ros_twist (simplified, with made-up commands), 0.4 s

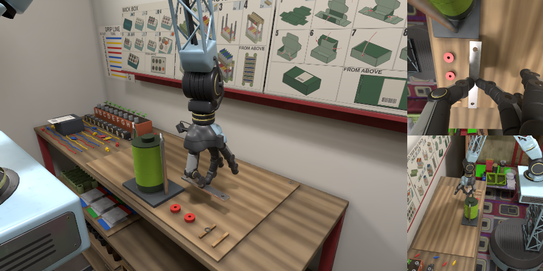R 558 24 879, 1 0 -100, 100 -6 1, 1, tips 0 -13 176, 30 103 173, 0 11 179, -30 102 173. Base. Camera 81 -400 1275, 69 62 -38, 66 -75 -2

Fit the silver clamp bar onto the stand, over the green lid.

twist: {linear: {x: 0.033, y: 0.068, z: 0.208}, angular: {x: 0.00, y: 0.01, z: -0.09}}
gripper: {position: 0.000}
thumb: {thumb_x: 0.000, thumb_y: 0.000, thumb_z: 0.000}
index: {index_x: 0.000, index_y: -0.007, index_z: 0.002}
middle: {middle_x: 0.000, middle_y: 0.000, middle_z: 0.000}
ring: {ring_x: 0.000, ring_y: -0.001, ring_z: -0.001}
cmd_vel: {linear: {x: 0.000, y: 0.000}, angular: {z: 0.000}}
